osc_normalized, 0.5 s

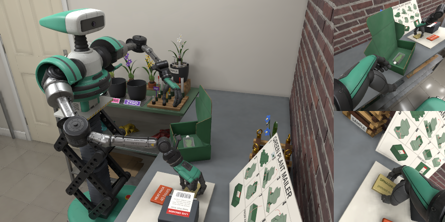R 651 -289 876, 1 0 -100, 100 -8 1, 50, tips 15 13 124, 24 78 126, 6 78 126, -10 41 61, -21 40 55. L 397 172 1015, -7 -42 -90, -97 23 -3, 51, tips 15 -14 125, 21 -80 126, 4 -80 125, -12 -81 121, -28 -83 110. Base. Camera 869 -1102 1650, -32 83 -45, 94 34 -4

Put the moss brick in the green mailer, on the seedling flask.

[-0.115, 0.124, 0.299, 0.000, 0.002, 0.028, 0.25, 0.000, 0.000, 0.000, 0.000, 0.000, 0.000, 0.000, 0.000, 0.000, 0.001, 0.005, -0.024, -0.008, 0.009, -0.017, 0.000, 0.000, 0.000, 0.000, 0.000, 0.000, -0.07, 0.000, 0.000, 0.000, 0.000, 0.000, 0.000, 0.000, 0.000, 0.000, 0.000, 0.000, 0.000, 0.000, 0.000, 0.000, 0.000, 0.000, 0.000]
